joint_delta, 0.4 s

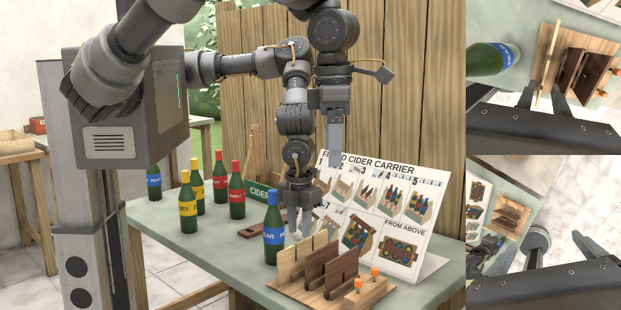R joints 128 33 -120 105 -75 29 157, 514 -271 409, 0 0 -100, 0 -100 0, 110. L joints 97 -7 -126 95 -53 4 62, 450 -2 137, -1 0 -100, 78 -63 0, 32. Torso joints 775. Camera 461 -1043 592, -16 96 -23, 99 15 -5

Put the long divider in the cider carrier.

R499500500500501499501500 L489497496490499495494500 T501
